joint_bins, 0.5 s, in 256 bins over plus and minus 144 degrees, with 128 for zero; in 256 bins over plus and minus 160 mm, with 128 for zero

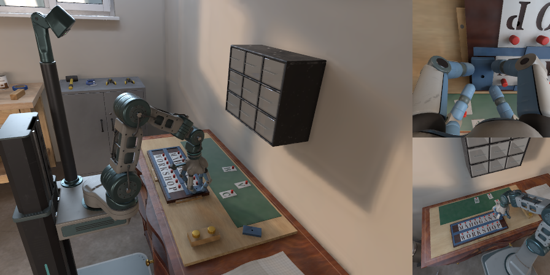R joints 64 -80 6 123 0 45 -30, 455 -60 58, 10 2 -99, 69 72 9, 45, tips 0 -29 155, 36 0 156, 0 34 158, -30 0 159. Torso joints 510. Base. Camera 91 -989 775, 36 83 -43, 93 -37 4

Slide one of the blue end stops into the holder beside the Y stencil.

127 129 129 127 127 129 128 47 128 128 128 128 128 128 128 128 128 128 128 128 128 128 128 128
